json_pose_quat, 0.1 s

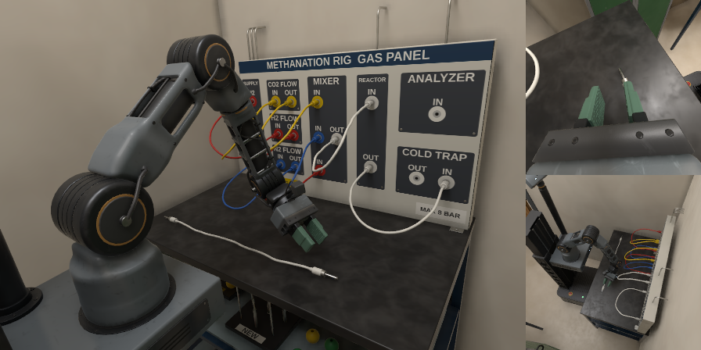R 425 -164 67, -22 -79 -58, -96 29 -2, 32. Base. Camera -157 -483 485, 74 57 -35, 58 -81 -10
{"arm": {"position": [0.425, -0.164, 0.067], "rotation": [0.363, 0.527, -0.715, 0.282], "gripper": 0.032}, "base": [0.000, 0.000, 0.000]}

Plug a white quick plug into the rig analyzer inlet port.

{"arm": {"position": [0.413, -0.138, 0.058], "rotation": [0.394, 0.492, -0.727, 0.272]}}
